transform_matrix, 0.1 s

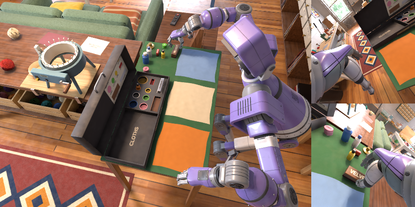R 512 -392 65, 0 0 -100, 99 -17 0, 47, tips 15 16 125, 24 78 125, 7 78 125, -10 40 66. L 325 482 208, 0 0 -100, -100 0 0, 96, tips 15 12 123, 21 -106 124, 4 -106 125, -13 -107 122. Base. Camera 401 717 1096, 13 -53 -84, -98 -18 -4
right matrix: 0.172 0.985 0.002 0.512 0.985 -0.172 -0.001 -0.392 0.000 0.002 -1.000 0.065; gripper: 0.047; thumb: 0.015 0.016 0.125; index: 0.024 0.078 0.125; middle: 0.007 0.078 0.125; ring: -0.010 0.040 0.066
left matrix: 0.000 -1.000 0.000 0.325 -1.000 0.000 0.000 0.482 0.000 0.000 -1.000 0.208; gripper: 0.096; thumb: 0.015 0.012 0.123; index: 0.021 -0.106 0.124; middle: 0.004 -0.106 0.125; ring: -0.013 -0.107 0.122
base: 0.000 0.000 0.000

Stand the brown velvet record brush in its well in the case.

right matrix: 0.181 0.983 0.000 0.512 0.983 -0.181 0.000 -0.394 0.000 0.000 -1.000 0.061
